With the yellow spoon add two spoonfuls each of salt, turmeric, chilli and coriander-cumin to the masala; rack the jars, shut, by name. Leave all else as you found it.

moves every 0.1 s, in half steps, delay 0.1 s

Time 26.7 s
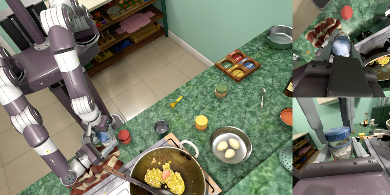C553 R425713363572500569569500428065e358661360 L421703360500600500597500475057e410594407

L523446517500538500500
L545462531500554500500
L566502542500552500500
R499494502 L580542550501542498500
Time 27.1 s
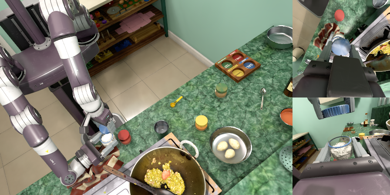C553 R424713364572500569569500428065e358661360 L429696366500600500583500444057e415589413

R493476496490500497500 L586560551501538498500
R487454491481500497500 L585562553501536498500
R483440489475498496500 L584562555499536497500
R483436486472498494500 L579564552499540497500
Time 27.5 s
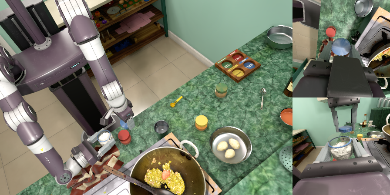C553 R423707362573505568568492427065e357653359 L446708375500600500566501425057e425594413

R490440481472498494500 L554580534499554497500
R503448474470498493500 L527598513499570497500
R516460463469498494500 L492604489499578497500
R525470459469500494500 L463602471500580500500
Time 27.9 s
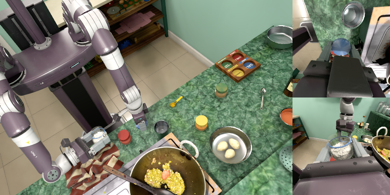C553 R422695357573517566568472432065e355636358 L456727381500600500527500404057e435607412

R524476463473500495500 L451600464498578499500
R521482470478500495500 L453600465498574499500
R512488486 L468598478498558499500
L486592492498538499500
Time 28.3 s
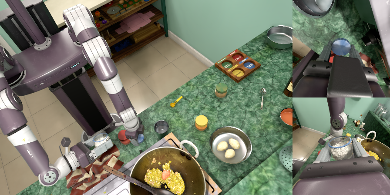C553 R428691349573526563567458439065e357632358 L446752373500600501467501406057e431633403

L496568500497518501500
R498498504498500499500 L499542502497506501519
L499520502498500499500
R499498502500500500500 L497506501
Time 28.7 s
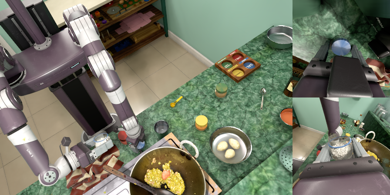C553 R428691349574527562567457439065e357632358 L446763373500600500460500409076e431643403

R499498502
hold
hold
hold
L499476502
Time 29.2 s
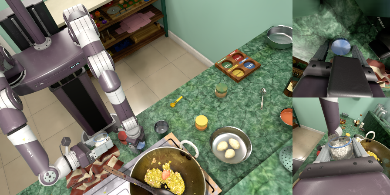C553 R428691349574526562567457439065e357632358 L446763373500600500460500408076e431643403

L499446502498508499500
L497416501500534500500
L498398508500560500500
L502404533500580500500
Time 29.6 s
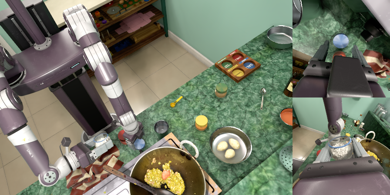C553 R428691349574526562567458439065e357632358 L446746374500600499439500421076e431627404

L510424562503590499500
L519460590503582499500
L530492608502570501500
L549508606502562501500
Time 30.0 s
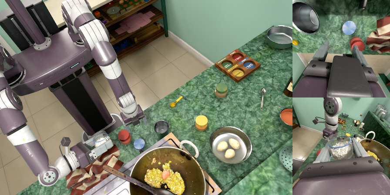C553 R428691349574526562567457439065e357632358 L449737388500600499407500464076e433615409

L567512595503556499460
L582514583501552498460
L591512576501550498466
L592512573501550498500
